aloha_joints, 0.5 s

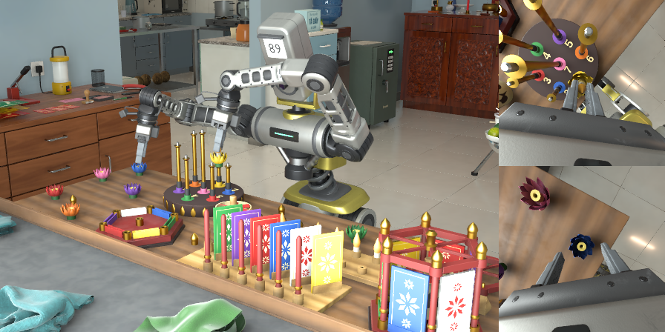R joints 142 96 -120 119 -95 108 -111, 326 -452 66, 14 -15 -98, -73 -68 0, 70. L joints 141 5 -102 100 -46 66 24, 307 -93 161, 12 -20 -97, -88 -47 -1, 15. Torso joints 223. Base. Camera 1665 1307 680, -70 -66 -29, -68 73 -1
[2.465, 0.094, -1.789, 1.753, -0.796, 1.152, 0.412, 0.14, 2.486, 1.676, -2.093, 2.081, -1.657, 1.882, -1.941, 0.64, 0.223, 0.000, 0.000, 0.000]

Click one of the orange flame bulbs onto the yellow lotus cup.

[2.462, 0.086, -1.783, 1.737, -0.783, 1.183, 0.402, 0.00, 2.419, 1.708, -2.127, 2.085, -1.720, 1.796, -1.959, 0.64, 0.222, 0.000, 0.000, 0.000]
